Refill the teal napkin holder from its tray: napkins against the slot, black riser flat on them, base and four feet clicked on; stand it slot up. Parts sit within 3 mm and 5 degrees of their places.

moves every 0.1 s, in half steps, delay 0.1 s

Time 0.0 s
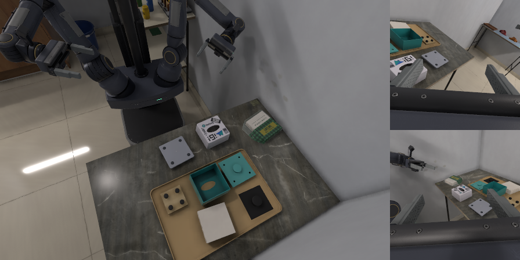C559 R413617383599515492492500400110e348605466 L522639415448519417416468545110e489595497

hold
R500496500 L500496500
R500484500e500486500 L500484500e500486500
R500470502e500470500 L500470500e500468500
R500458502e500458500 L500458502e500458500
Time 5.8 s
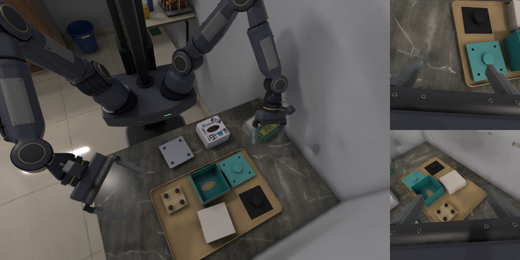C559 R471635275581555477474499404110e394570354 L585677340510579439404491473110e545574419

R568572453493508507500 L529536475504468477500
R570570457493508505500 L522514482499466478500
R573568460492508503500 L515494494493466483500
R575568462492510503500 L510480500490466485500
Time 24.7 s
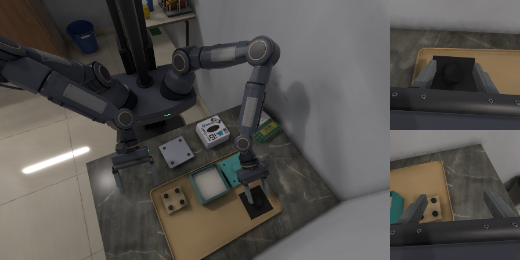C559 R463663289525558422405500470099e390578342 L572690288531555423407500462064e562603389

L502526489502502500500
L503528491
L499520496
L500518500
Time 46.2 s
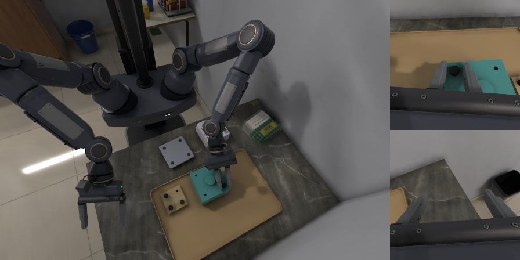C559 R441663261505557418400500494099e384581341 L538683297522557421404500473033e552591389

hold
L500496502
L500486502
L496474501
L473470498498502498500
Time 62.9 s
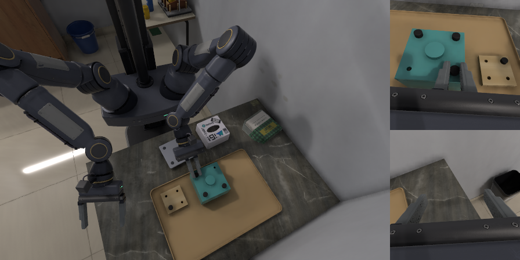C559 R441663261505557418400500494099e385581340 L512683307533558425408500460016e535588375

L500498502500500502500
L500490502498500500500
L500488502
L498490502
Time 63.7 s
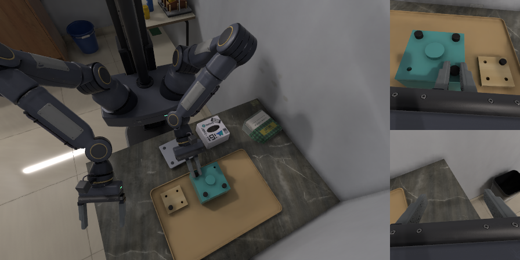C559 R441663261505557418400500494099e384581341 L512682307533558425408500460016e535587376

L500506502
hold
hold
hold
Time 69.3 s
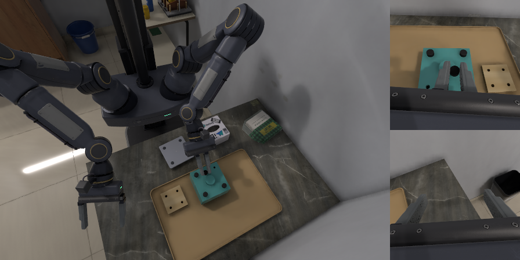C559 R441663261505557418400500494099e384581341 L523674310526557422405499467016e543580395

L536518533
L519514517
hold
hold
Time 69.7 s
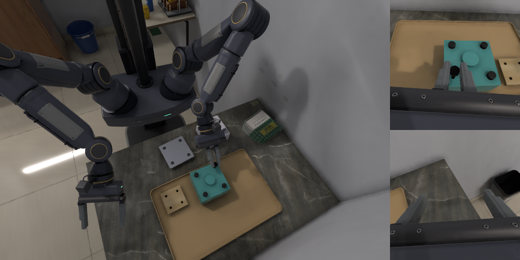C559 R441663261505557418400500494099e385581341 L530677316526557422405499467016e546580397

hold
hold
L498512500
L498526500
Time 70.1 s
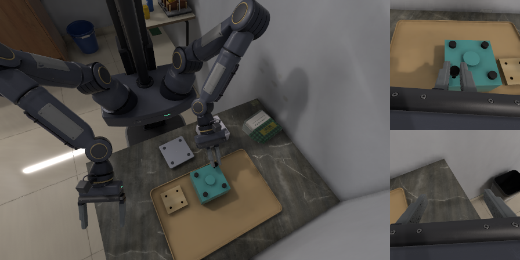C559 R441663261505557418400500494099e385581341 L530678316526557422405499467016e546581396

L500528500
L500522500
L498518502502500500500
L498518502504500501500
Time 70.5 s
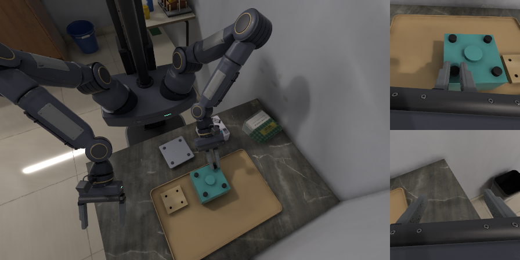C559 R441663261505557418400500494099e385581341 L530683316526557422405500467016e548586392

L499520504506500501500
L499528504507500503500
hold
hold
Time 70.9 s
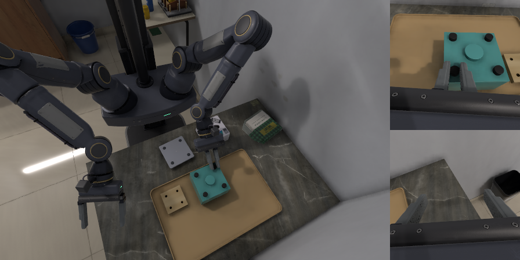C559 R441663261505557418400500494099e385581340 L530683316527557422406500467017e549586391

L498516502507500503500
L498506502504500501500e492494501
L498496502502500502500e491490506
L498488502498500500500e495490507
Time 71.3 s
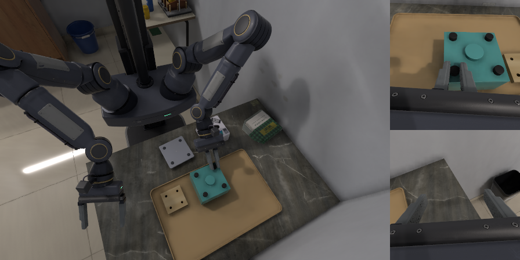C559 R441663261505558418400500494099e385581341 L530683316527558423406500467016e547585392

hold
hold
L500494502
hold
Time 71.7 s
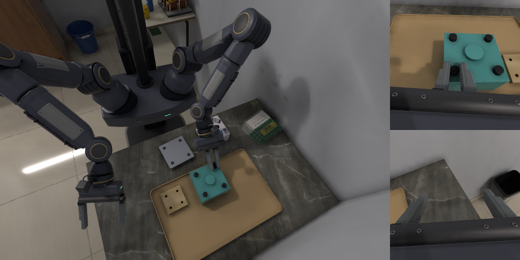C559 R441663261505557418400500494099e384581341 L530682316527557423406500467016e547584392

hold
hold
L498502500
L498508500498500500516
L500506502
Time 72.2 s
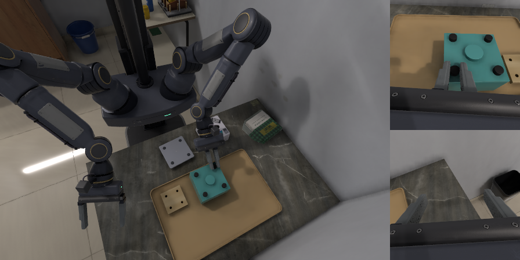C559 R441663261505557418400500494099e384581341 L530683316527557422406500467016e547585391

L500502502500500500500
hold
hold
hold
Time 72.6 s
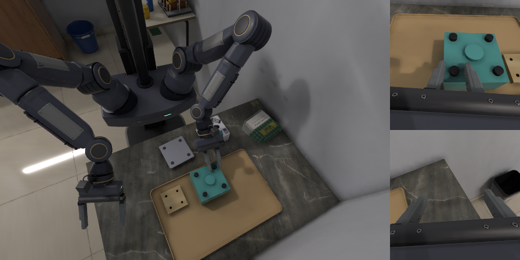C559 R441663261505557418400500494099e385581341 L530683316527557422406500467032e548586391

R505500503500498500500 L500496502
R524502512500490500500 L500486502
R548506525500482500495 L503474504
R573510537500476500500 L518468509500494500500
R588512543500470498485 L539464516500486500500
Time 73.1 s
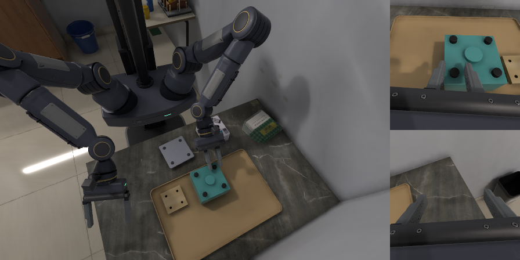C559 R448664265513558419401500484099e386582339 L531680316527557423406500466032e546582396

R594512546500466500500e514518475 L562460523500476500500
R595514548500464500479e518520473 L580456530500470500500
R595514548500464500500 L588458533500468500500
R599514551500464498492 L593458536500466500500
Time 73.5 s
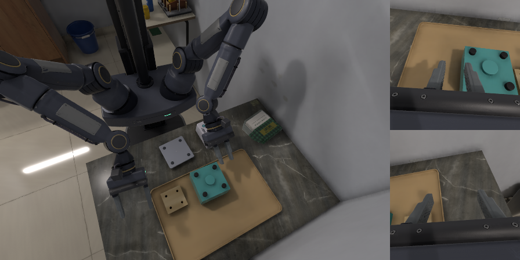C559 R468667275532558425408500460072e391585334 L545671321541557429413500450032e542575407

R597514550500466498500 L590464534500466500500
R597514552500464500496 L586468533500468500500
R595512550500464500500 L569478528502474500500
R595512550500464500500 L550486522502480498500
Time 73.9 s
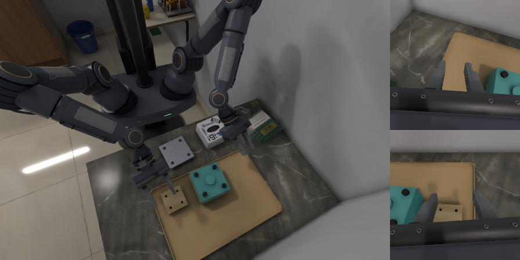C559 R490671285551558436422500438060e399590329 L564664328556557441428499431032e539571415

R595514552500466500500 L526492512500488498500
R593514552500466498500
R589512551500466498500
R584512547500468500500
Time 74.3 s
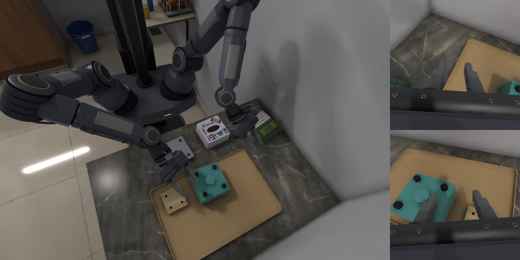C559 R510674296565557451440500420060e409596324 L569663330561557445433500426032e539571415

R571510541500472500500
R551508530500480500500
R527502516500488498500 L498498502
hold
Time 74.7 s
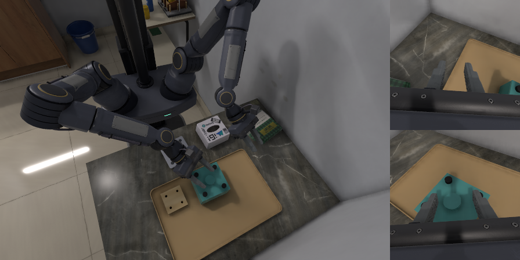C559 R524676304573558463455500411060e416599323 L569663330561557445433500426032e539571415

hold
hold
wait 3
L496498501
R496498503
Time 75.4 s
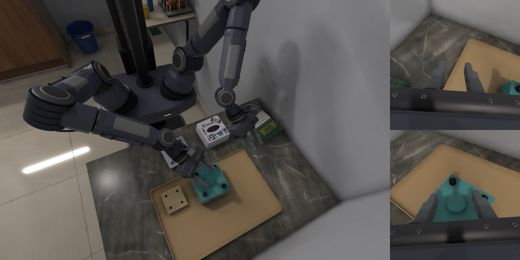C559 R524676304574557464456500410060e416599323 L569663330561557445433500426032e539571415

hold
hold
R498500500
R502508500
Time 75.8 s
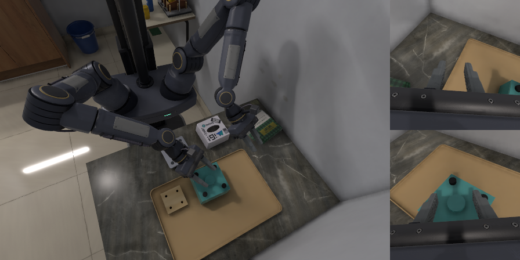C559 R524676304574557464456500410060e416599323 L568663330561557445433500426032e539571415

R508524497500502502500
R509532494500504502500
R506530497
R500518502
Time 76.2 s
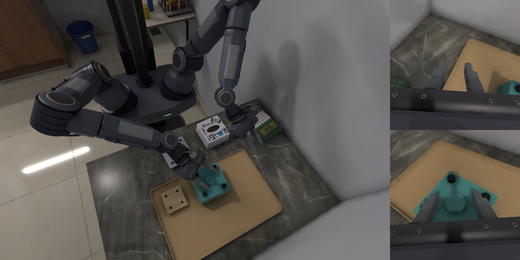C559 R526682303573558463455500411060e418604320 L568663330561557445433500426032e539571415

R498508502
hold
R498498500
R498498500500500500462
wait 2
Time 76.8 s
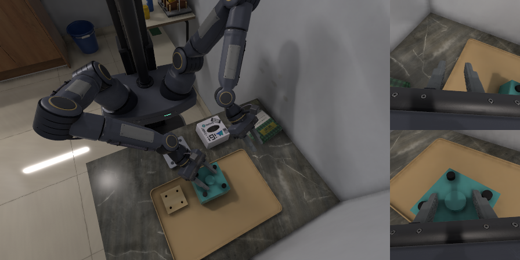C559 R526683303573558463455500411060e419605320 L568663330561557445433500426032e539571415

hold
hold
hold
hold
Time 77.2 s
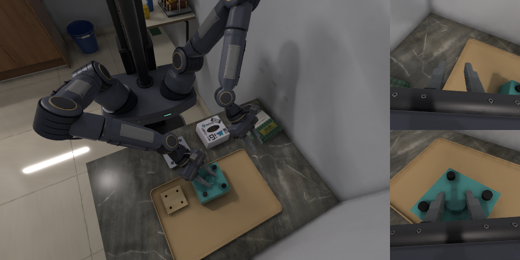C559 R526683303573558463455500411037e419605320 L568663330561557445433500426032e539571415

hold
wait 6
R498486500
R498474500498498498500
R496468499490494500500
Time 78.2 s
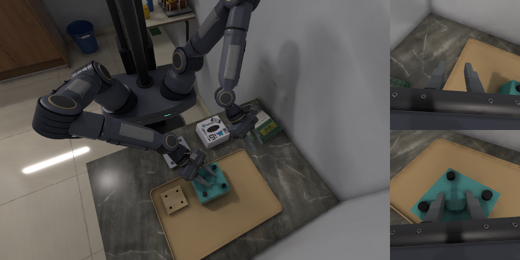C559 R526681303573558463455500411036e418603321 L568663330561557445433500426032e539571415

R489470498482490499500
R485472494475486498500
R485476492471482498500
R485476492467480499500
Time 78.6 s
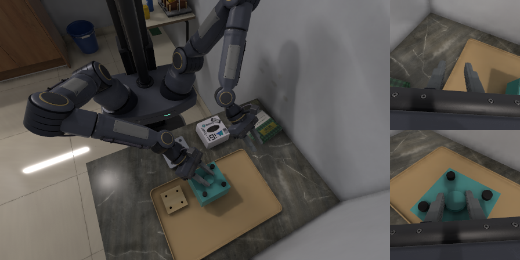C559 R523676302577551461464484408036e413603320 L568663330561557445433500426032e539571415

R483478493465480499500
R483480493465480499500
R483482493467480499500
R483482495467480499500
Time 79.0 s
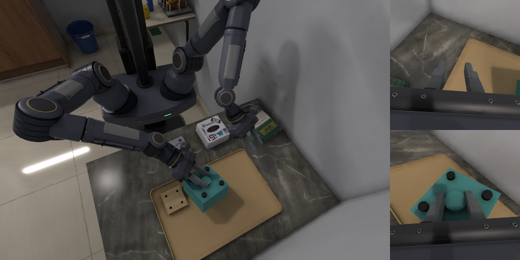C559 R520672300583541462478461410036e405606318 L568663330561557445433500426032e539571415

R483484495467480499500
R483484495467480497500
R483486493467480497500
R483484495465480499500
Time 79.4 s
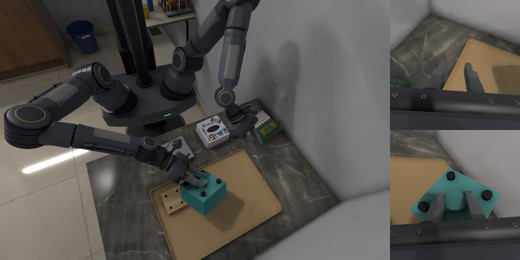C559 R517669298589531466490441420036e396612315 L568663330561557445433500426032e539571415

R483484495465482499500
R483486495465480499500
R483486495467480499500 L496500501500502500500
R483486495467480497500 L487498496497508496500
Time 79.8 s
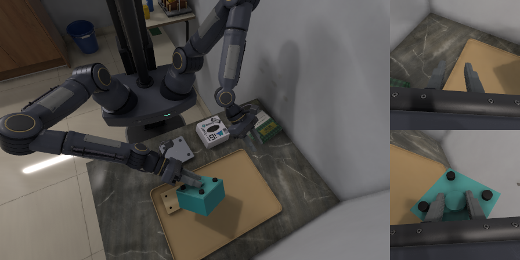C559 R513666297593523473501423436036e387620314 L568663330560557445432500426032e539571415

R483486497467480497500 L476496490493514493503
R483488497467480499500 L463494486490522489500
R483488497465480499500 L457494483488528486516
R483488497465480497500 L451494481486530486500
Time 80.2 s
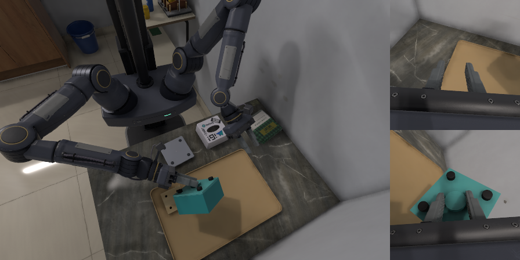C559 R510664295597517483508410458036e377635313 L561662327555549432422501437048e541572414

R483488497467480497500 L448494478486530486516
R481490497467482499500 L450494479486530486500
R481490495465482499500 L448494480485530484518
R481490497465480497500e499608520 L449494482486530486500
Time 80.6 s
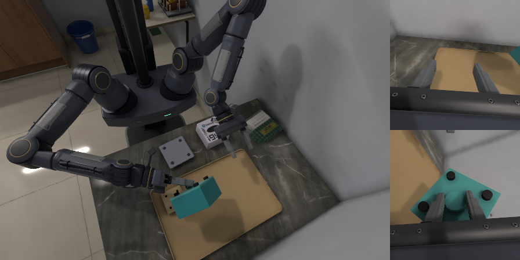C559 R506662294599513493512402483036e372657316 L550661322543535417410505456078e544575410

R481490497467480497500e509594519 L449494482488530486516
R484492499467480497500e513572516 L447494482488532486500
R484492499467482499500e516546510 L449494482486530486512
R483492497467482499500e515534506 L449494482486530486500
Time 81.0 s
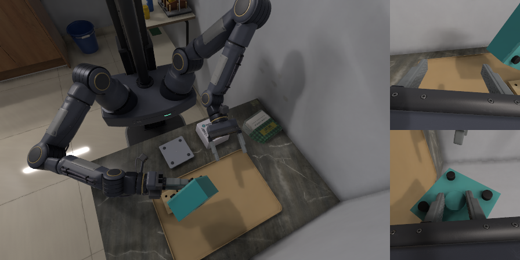C559 R502661293599512505512401509036e374672319 L539660318526524406404511476106e549580406

R481492497465480497500 L447494482485532484504
R484492499465478497500 L447492484485530484500
R484494499467480499500 L447494486486530486500
R481496497467482499500 L447494486486530486500
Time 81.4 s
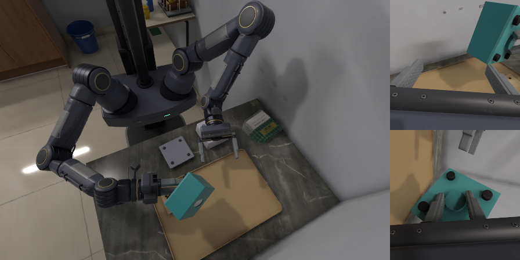C559 R498660292598514517507406534036e377676320 L528659314506512401402521497110e553585401

R481496497467480497500 L447494486486530486500
R481496497467480499500 L447496486488530486500
R481498497467482499500 L447496486488530486500
R481500495467482497500 L447496488488530486500
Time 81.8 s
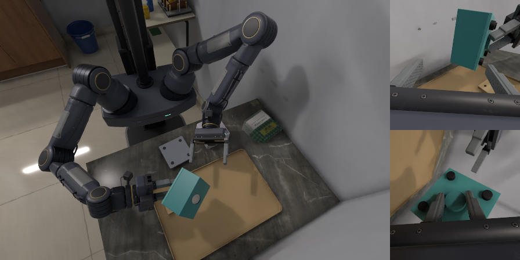C559 R494660291594519527500418557036e379675318 L517658310484503401407532516110e556590396

R481504497467482499500e517498495 L450496490488528488500e502516475
R485508496474484500500e515500496 L458496490488524490500
R490510500482488499500 L469496495491518491500
R494506499489494498500 L486498498
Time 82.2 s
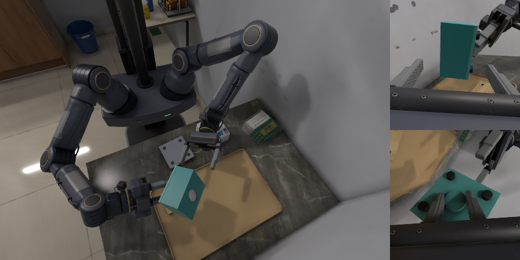C559 R491662290591524534492430571036e381674317 L508658308467497406414541529110e556593392

hold
hold
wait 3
R501498504
hold
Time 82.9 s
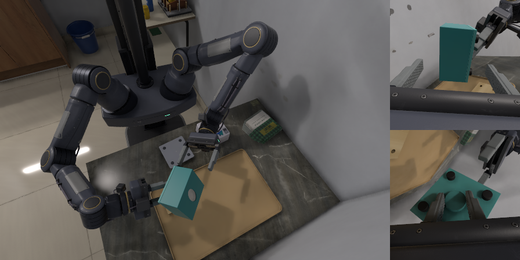C559 R491662290591524534491431572036e381675317 L507658307466497406414542529110e556593392

hold
hold
L491498483500502500500
L485498466
L482498460
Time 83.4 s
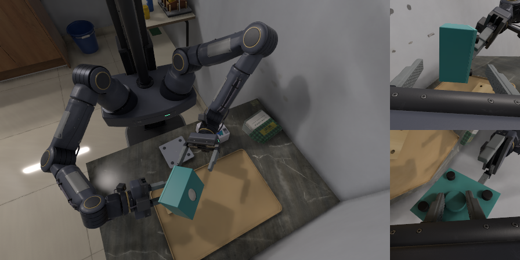C559 R491663290591524534491431572036e381675317 L506658305466497406414542530110e555594390

L484498462
L487498466
L489496469
L491496483
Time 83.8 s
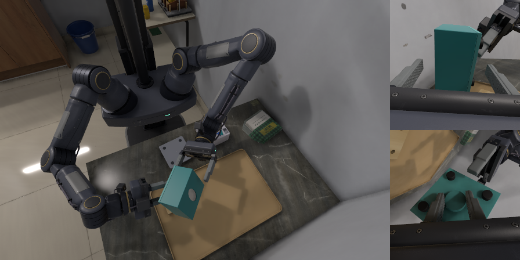C559 R491663290591524534491431572036e381675317 L503658296466497406414542530110e554596385

hold
R500496502
L500498502498500500460
L500498502498500500460
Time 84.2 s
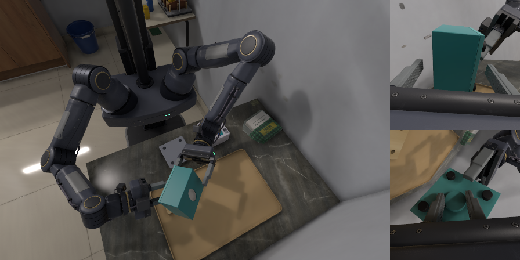C559 R491662290591524534491431572036e381674317 L502657295466497406414542530110e554596384

L500500502500500500460
hold
hold
L500498502500500500460
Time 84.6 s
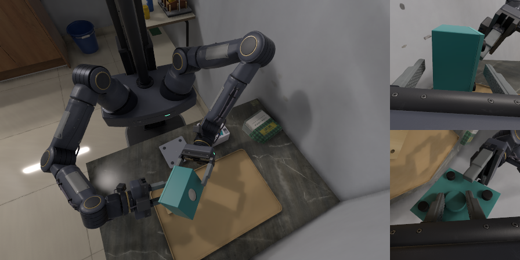C559 R491662290591524534491431572036e381674317 L502658295466496406414542530089e554596384

L500498502500500500471
hold
hold
hold
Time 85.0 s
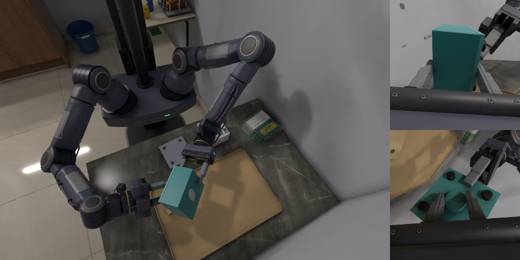C559 R491662290591524534491431572036e381675317 L503658295466496406414542530068e554596385

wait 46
R500498502500500500519
hold
hold
hold
hold
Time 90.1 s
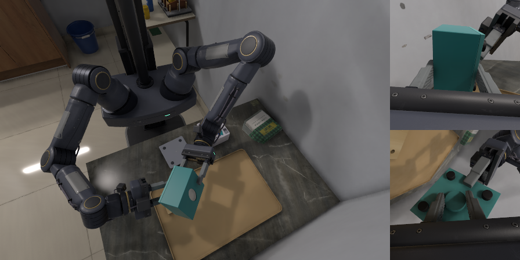C559 R491662290591524534491431572046e381674317 L503658295466497406414542530068e554596385

hold
R498500502
R484500501
R465500497
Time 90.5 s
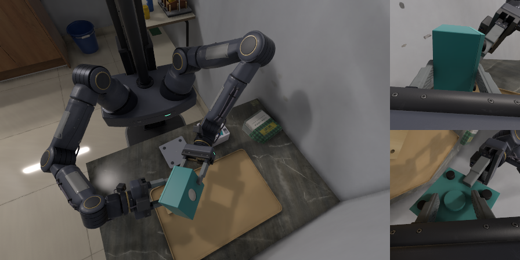C559 R490663290591524534491431572055e381675318 L503658295466497406414542530068e554596385

R451498498
R445496499
R437482496e466496513 L504502501497502494500
R424466494e461488512 L512508502496504485500
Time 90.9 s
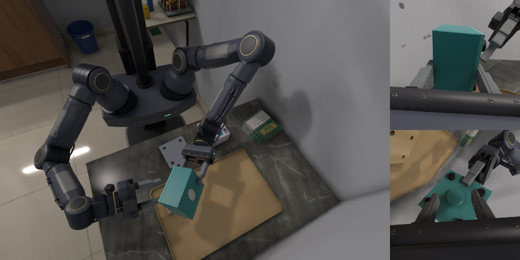C559 R478661288591524534491431572055e373674320 L503658295465497406415543531068e554596385

R420456494e459482512 L521514503496504476500
R420454494e459476512 L525516502495504470500
R431458497e469478509 L527518502495504466500
R449470498 L527520502495506466500
